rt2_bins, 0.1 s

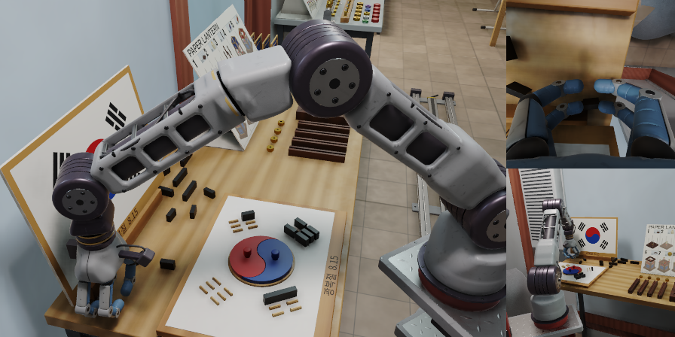R 949 -230 12, 0 0 -100, 63 78 0, 13, tips 18 -16 129, 18 13 128, -18 19 131, -18 -19 131. Base. Camera 1004 362 666, -41 -72 -57, -87 49 0

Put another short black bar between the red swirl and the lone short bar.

0 128 128 128 128 128 128 229 128 128 128 128 128 128 128 128 128 128 128 128 128 128 128
